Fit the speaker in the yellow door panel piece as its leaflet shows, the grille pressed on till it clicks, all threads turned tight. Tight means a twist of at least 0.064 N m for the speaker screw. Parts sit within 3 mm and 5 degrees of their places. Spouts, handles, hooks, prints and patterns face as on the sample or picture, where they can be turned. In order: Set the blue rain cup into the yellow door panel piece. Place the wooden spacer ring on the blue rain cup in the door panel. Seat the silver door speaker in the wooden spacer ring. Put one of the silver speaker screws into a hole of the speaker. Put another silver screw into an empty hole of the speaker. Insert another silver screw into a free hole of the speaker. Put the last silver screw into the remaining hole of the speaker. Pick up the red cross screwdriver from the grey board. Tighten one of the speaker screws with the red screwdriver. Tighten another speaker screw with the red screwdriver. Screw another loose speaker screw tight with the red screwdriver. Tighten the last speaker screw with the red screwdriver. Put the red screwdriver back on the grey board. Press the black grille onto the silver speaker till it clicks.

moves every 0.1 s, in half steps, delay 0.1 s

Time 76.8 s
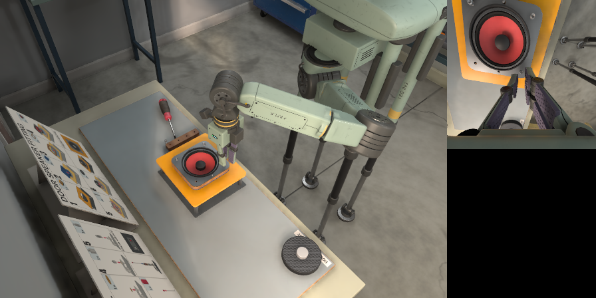C549 R499697418500600500568500574013e585660406

R427498550500530500500
R412516561500536500500
R411516563500538500500
R414514563500538500500
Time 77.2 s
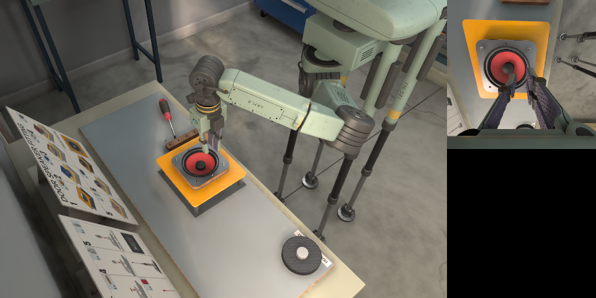C549 R486694427500600500580500559019e570658406

R411516563500538500500
R412516561502538501500
R413516560500536503500
R420522558500534503500
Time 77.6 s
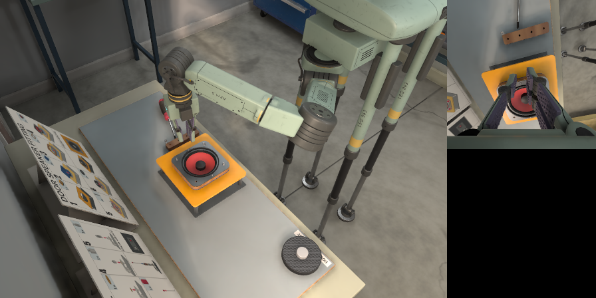C549 R467697440501600500594499535019e549659410

R426534555499532502500
R447546536499522502500
R469556521502514501500
R488550508
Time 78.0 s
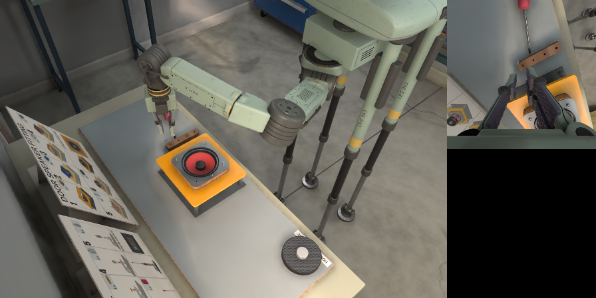C549 R453704451501600499599499514019e533662416

R496536502
R500518500
hold
hold
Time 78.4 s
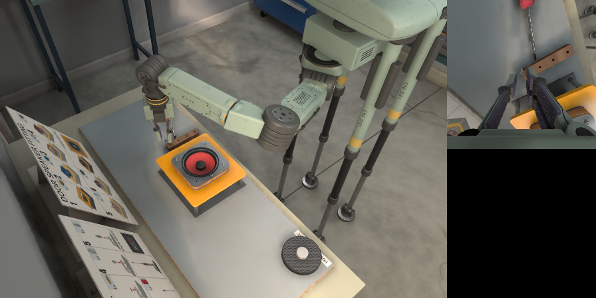C549 R451712452500600500599500511019e532667415

R500500500
R500502500
R500510500
R501516498
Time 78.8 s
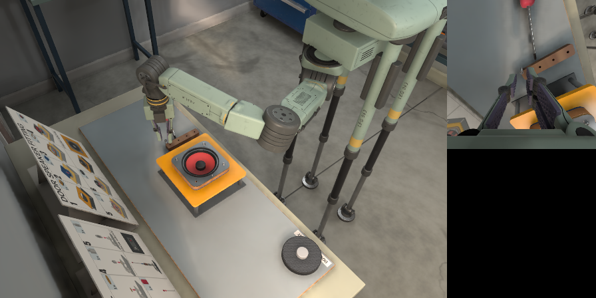C549 R451712452500600500599500512019e532667415

R501520498
R500518500
R499512502
hold
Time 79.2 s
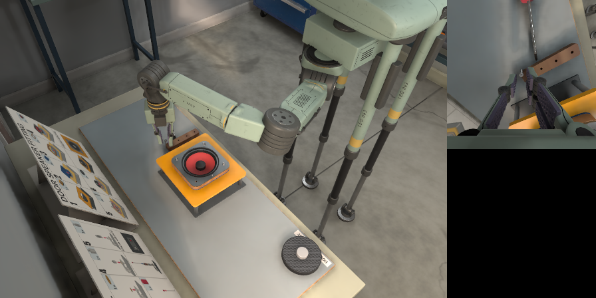C549 R451716452500600500599500512019e532669414

R500500500
R500498500499500502489
hold
R500500500500500500500
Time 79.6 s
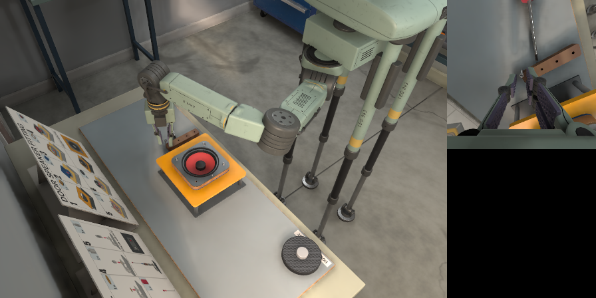C549 R451716452500600500599500512017e532669414

hold
hold
hold
R500500500500500500497
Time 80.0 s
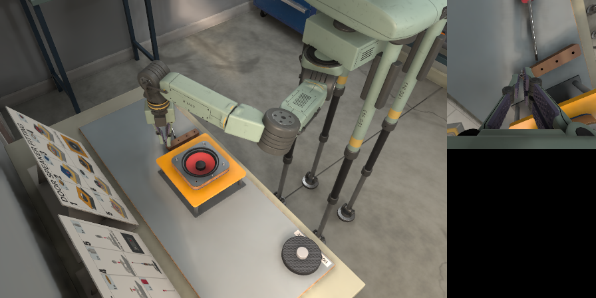C549 R451716452500600500599500512008e532669414

hold
hold
hold
hold
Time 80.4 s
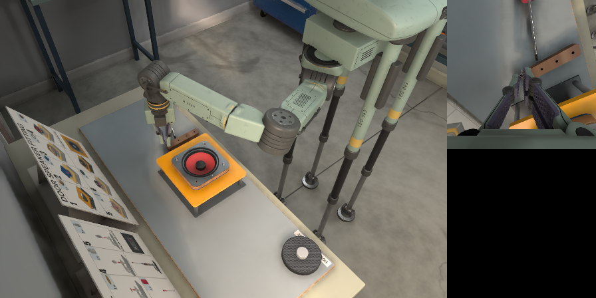C549 R451716452500600500599500512007e532669414

R500488500
R500474500
R500456500
R500444500
